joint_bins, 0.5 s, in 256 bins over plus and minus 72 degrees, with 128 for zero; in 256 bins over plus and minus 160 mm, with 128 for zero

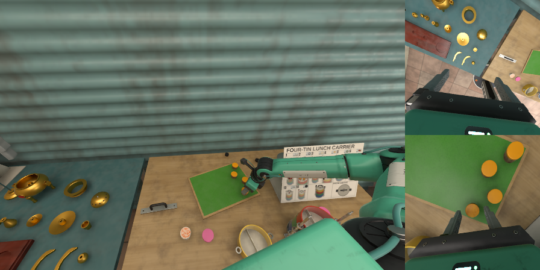R joints 53 73 -92 110 -120 46 14, 457 -393 64, 19 13 -97, 55 -84 0, 54. L joints -27 131 26 100 125 -77 25, 548 403 501, 0 0 -100, 0 -100 0, 110. Torso joints 787. Base. Head -20 40. Camera 135 -29 787, 72 -26 -65, -34 -94 0

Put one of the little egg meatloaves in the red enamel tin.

126 126 127 126 126 127 129 126 128 128 128 128 128 128 128 255 128 128 128 128 128 128
